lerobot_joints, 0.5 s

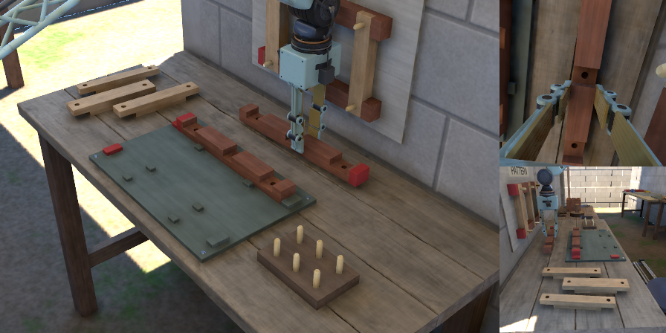R joints -2 63 65 0 51 -91, 1028 41 848, 0 0 -100, 100 5 0, 43. Torso joints 164. Camera 74 -920 1693, 52 64 -57, 78 -63 0
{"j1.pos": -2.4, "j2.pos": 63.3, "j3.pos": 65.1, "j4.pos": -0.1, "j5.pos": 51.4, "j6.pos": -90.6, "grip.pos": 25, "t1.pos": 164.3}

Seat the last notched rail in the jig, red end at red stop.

{"j1.pos": -3.3, "j2.pos": 55.4, "j3.pos": 77.4, "j4.pos": -0.1, "j5.pos": 47.1, "j6.pos": -65.9, "grip.pos": 19, "t1.pos": 164.5}
